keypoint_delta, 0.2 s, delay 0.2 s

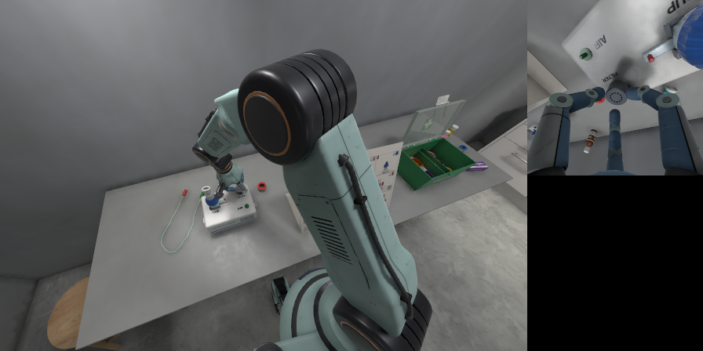R -99 608 365, 20 98 7, -69 9 71, 36, tips 0 -25 145, 22 13 145, -23 13 146. Base. Camera 730, 0 82 57, 100 0 0

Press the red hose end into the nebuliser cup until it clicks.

R464467503507498511493498510t500497500i503501502m498501500 B500500500
